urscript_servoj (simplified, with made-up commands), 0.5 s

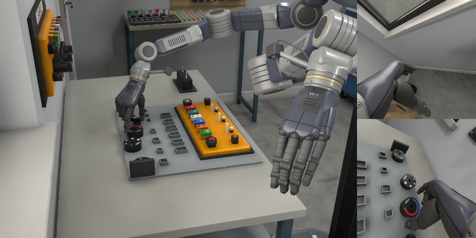R joints 27 78 -94 40 112 -50 -48, 679 -173 53, 0 0 -100, 64 77 0, 53, tips 15 1 125, 15 93 126, 6 44 74, -10 40 66, -21 39 60. L joints -1 83 58 92 -58 -93 -35, 473 506 282, 0 0 -100, -73 -68 0, 96, tips 15 12 123, 21 -106 124, 4 -106 125, -13 -107 122, -28 -104 102. Torso joints 608. Base. Camera 785 1051 673, -18 -88 -45, -98 21 -1
right: servoj([0.4705, 1.3688, -1.6420, 0.7041, 1.9633, -0.8759, -0.8382])
right: rq_move(115)
right: set_thumb([0.015, 0.001, 0.125])
right: set_index([0.015, 0.093, 0.126])
right: set_middle([0.006, 0.044, 0.074])
right: set_ring([-0.010, 0.040, 0.066])
right: set_little([-0.021, 0.039, 0.060])
left: servoj([-0.0261, 1.4414, 1.0117, 1.5972, -1.0109, -1.6179, -0.6159])
left: rq_move(0)
left: set_thumb([0.015, 0.012, 0.123])
left: set_index([0.021, -0.106, 0.124])
left: set_middle([0.004, -0.106, 0.125])
left: set_ring([-0.013, -0.107, 0.122])
left: set_little([-0.028, -0.104, 0.102])
set_torso([0.608])
set_base([0.000, 0.000, 0.0000])

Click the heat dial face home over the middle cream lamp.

right: servoj([0.4550, 1.3384, -1.6302, 0.6681, 1.9582, -0.8672, -0.8692])
right: rq_move(132)
right: set_thumb([0.015, 0.005, 0.125])
right: set_index([0.015, 0.089, 0.126])
right: set_middle([0.006, 0.043, 0.074])
set_base([0.000, 0.000, 0.0002])
